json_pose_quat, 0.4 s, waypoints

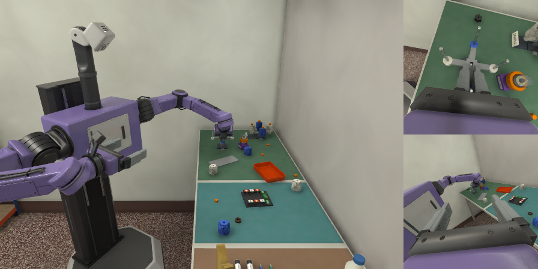R 362 -120 307, -3 100 -7, 99 2 -12, 94. L 326 586 71, -35 58 -73, 86 51 0, 13. Camera 948 -638 667, -49 78 -39, 85 52 -1
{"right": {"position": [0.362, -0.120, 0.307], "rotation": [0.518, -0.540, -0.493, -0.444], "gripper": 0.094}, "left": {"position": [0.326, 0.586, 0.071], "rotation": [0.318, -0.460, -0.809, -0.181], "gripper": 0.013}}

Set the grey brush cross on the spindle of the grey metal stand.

{"right": {"position": [0.363, -0.120, 0.307], "rotation": [0.518, -0.539, -0.494, -0.443]}, "left": {"position": [0.325, 0.590, 0.061], "gripper": 0.000}}
